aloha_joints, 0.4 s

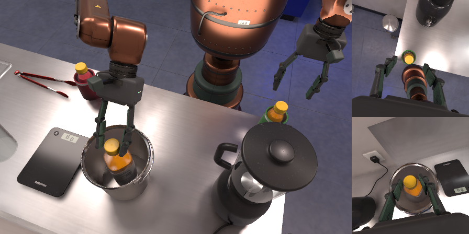R joints 90 46 -64 61 -112 67 -144, 845 -171 240, 65 1 -76, 0 -100 -1, 54. L joints 85 80 -56 129 102 -93 70, 505 255 247, 18 0 -98, 0 -100 0, 85. Torso joints 428. Camera 1051 61 807, -50 -15 -85, -32 95 2
[1.488, 1.388, -0.985, 2.259, 1.772, -1.630, 1.229, 0.62, 1.563, 0.803, -1.120, 1.063, -1.958, 1.172, -2.512, 0.39, 0.428]

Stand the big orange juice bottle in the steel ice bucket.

[1.487, 1.388, -0.985, 2.260, 1.773, -1.629, 1.229, 0.62, 1.647, 0.800, -1.098, 1.002, -1.913, 1.243, -2.571, 0.61, 0.428]
